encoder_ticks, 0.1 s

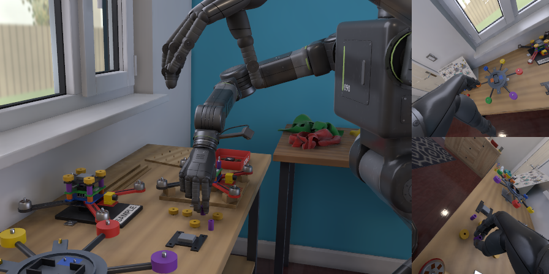R joints 72 30 -94 99 68 -42 2, 432 9 790, 0 0 -100, 34 94 0, 3, tips 15 37 124, 24 55 125, 6 56 125, -10 40 63, -21 39 57. L joints 96 75 -59 108 81 -90 30, 450 386 1136, 0 0 -100, -100 0 0, 96, tips 15 12 123, 21 -106 124, 4 -106 125, -13 -107 122, -28 -104 102. Torso joints 277. Camera 509 978 1194, -8 -97 -23, -100 8 2
2867,2390,982,3176,2824,1568,2072,3,15,37,124,24,55,125,6,56,125,-10,40,63,-21,39,57,3139,2901,1372,3272,2972,1023,2393,96,15,12,123,21,-106,124,4,-106,125,-13,-107,122,-28,-104,102,277

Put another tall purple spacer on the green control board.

2905,2415,1004,3244,2789,1514,2188,0,16,46,122,22,51,124,5,51,123,-10,40,60,-20,40,55,3139,2901,1372,3273,2973,1022,2393,96,15,12,123,21,-106,124,4,-106,125,-13,-107,122,-28,-104,102,277
